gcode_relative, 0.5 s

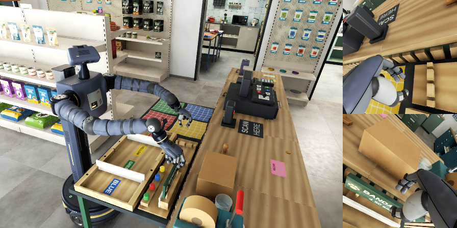R 788 -266 209, 0 0 -100, 100 4 0, 38, tips 15 21 125, 23 74 125, 6 74 125, -10 40 66, -22 39 59. L 690 181 148, 0 0 -100, -82 -57 0, 24, tips 15 -27 124, 24 -66 125, 6 -67 125, -10 -40 66, -21 -39 59. Base. Camera 1049 -1034 929, -31 82 -49, 92 38 5

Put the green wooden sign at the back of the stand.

T1 G91 G1 X0.4 Y0.3 Z-21.3 A0.0 B0.0 C0.0 S14.6
T1 M100 (thumb) 1.1 13.7 -4.0
T1 M100 (index) 0.0 -6.6 -1.0
T1 M100 (middle) 0.0 -7.6 -2.0
T1 M100 (ring) 0.0 1.0 -1.7
T1 M100 (little) 0.8 0.0 -2.1
T2 G91 G1 X0.0 Y0.0 Z0.0 A0.0 B0.0 C0.0 S24.4
